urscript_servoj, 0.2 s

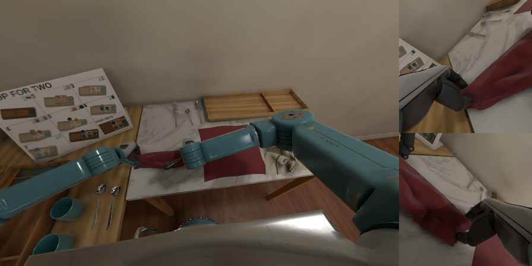R joints 70 14 -104 105 24 -85 102, 420 2 856, 0 0 -100, 100 1 0, 21, tips 15 28 124, 21 64 126, 4 65 125. L joints 39 56 -66 119 18 -66 69, 436 235 854, 0 0 -100, -100 0 0, 9, tips 15 -38 122, 21 -61 124, 4 -62 125. Torso joints 352. Base. Camera 127 -9 1401, 60 -8 -79, -13 -99 0
servoj([1.2270, 0.2425, -1.8068, 1.8269, 0.4169, -1.4780, 1.7789]) # right
rq_move(198) # right
set_thumb([0.015, 0.028, 0.124]) # right
set_index([0.021, 0.064, 0.126]) # right
set_middle([0.004, 0.065, 0.125]) # right
servoj([0.6836, 0.9721, -1.1491, 2.0797, 0.3166, -1.1500, 1.1969]) # left
rq_move(231) # left
set_thumb([0.015, -0.038, 0.122]) # left
set_index([0.021, -0.061, 0.124]) # left
set_middle([0.004, -0.062, 0.125]) # left
set_torso([0.352])
set_base([0.000, 0.000, 0.0000])

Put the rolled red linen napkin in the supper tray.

rq_move(250) # right
set_thumb([0.016, 0.044, 0.120]) # right
set_index([0.021, 0.054, 0.123]) # right
set_middle([0.004, 0.060, 0.124]) # right
rq_move(208) # left
set_thumb([0.016, -0.030, 0.124]) # left
set_index([0.021, -0.064, 0.125]) # left
set_middle([0.004, -0.064, 0.125]) # left
